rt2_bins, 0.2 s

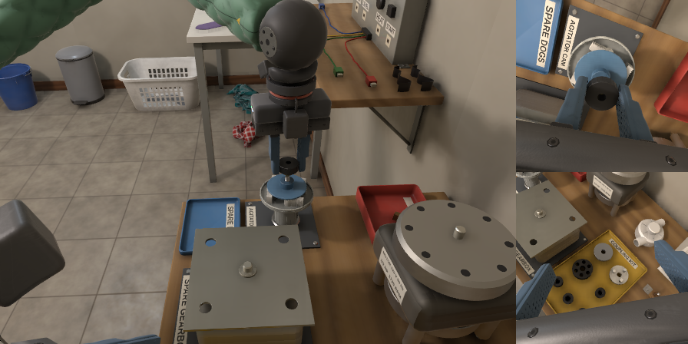R 662 -169 254, 58 51 -64, 80 -49 34, 110. L 748 222 133, 0 0 -100, 99 15 0, 32. Camera 701 -277 502, 0 79 -61, 100 -1 -2

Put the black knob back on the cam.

0 128 128 128 128 128 128 0 127 128 124 128 128 128 203
